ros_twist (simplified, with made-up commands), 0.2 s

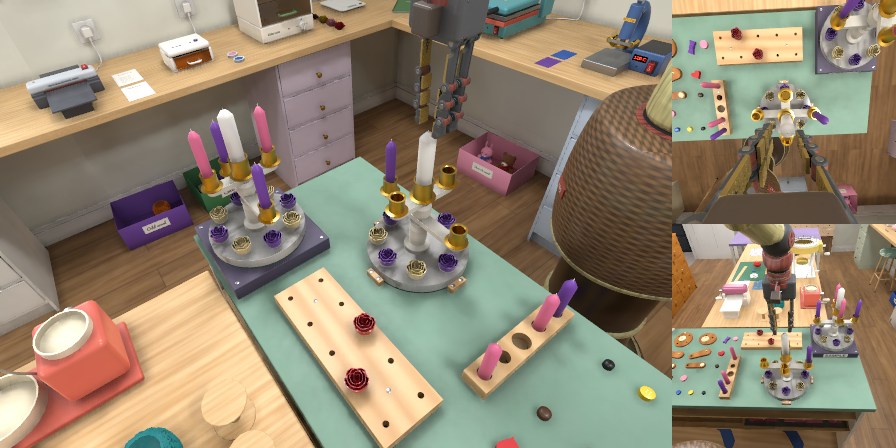R 496 251 329, 1 1 -100, 78 -63 0, 37. Camera 468 812 639, 25 -67 -70, -96 -28 -7

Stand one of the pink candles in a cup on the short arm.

twist: {linear: {x: -0.138, y: 0.086, z: 0.012}, angular: {x: 0.00, y: 0.00, z: 0.00}}
gripper: {position: 0.037}
